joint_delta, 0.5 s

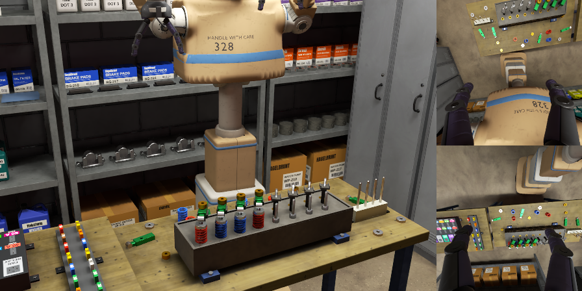R joints -11 146 31 111 -71 53 53, 312 -356 1362, 0 0 -100, 0 100 0, 126, tips 0 -74 146, 0 74 147. L joints 150 -1 -129 66 82 113 38, 293 69 1487, 0 0 -100, 0 -100 0, 126, tips 0 75 146, 0 -74 147. Torso joints 703. Base. Camera 1711 -632 1582, -89 30 -35, 32 95 0

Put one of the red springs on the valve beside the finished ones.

R502500501502499501501500 L503501500503503499503500 B571395326
